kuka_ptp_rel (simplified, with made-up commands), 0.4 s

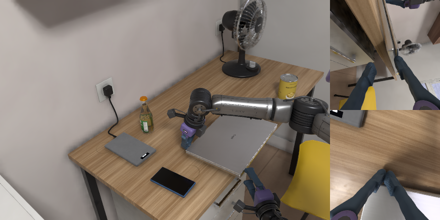R joints 77 36 -73 75 -111 81 30, 652 -262 23, 30 4 -95, 10 -99 -1, 0. L joints 52 -17 -105 77 -39 -65 10, 407 -291 -10, 80 -60 -2, 2 0 100, 40. Torso joints 12. Camera 80 354 743, 61 -56 -56, -71 -69 -8

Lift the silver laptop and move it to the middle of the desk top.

R: PTP_REL {A1 0.24, A2 -1.02, A3 -0.05, A4 -1.84, A5 0.00, A6 -0.21, A7 -0.80}
R: GRIP(0.4)
L: PTP_REL {A1 0.28, A2 0.41, A3 0.29, A4 -0.23, A5 0.02, A6 0.70, A7 0.27}
L: GRIP(40.0)
